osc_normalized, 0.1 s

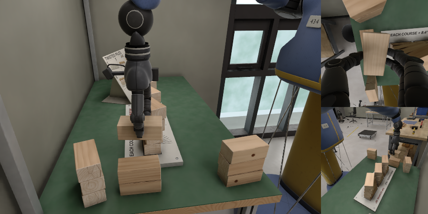R 858 60 206, 0 0 -100, -31 -95 0, 55, tips 0 -38 177, 15 39 178, -15 39 178. Base. Camera 961 539 486, -29 -86 -43, -95 32 0

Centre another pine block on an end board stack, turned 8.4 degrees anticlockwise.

[-0.038, -0.077, 0.084, -0.004, 0.003, -0.117, 0.47, 0.000, 0.000, 0.000, 0.000, 0.000, 0.000, 0.000, 0.000, 0.000, 0.000, 0.000, 0.000]
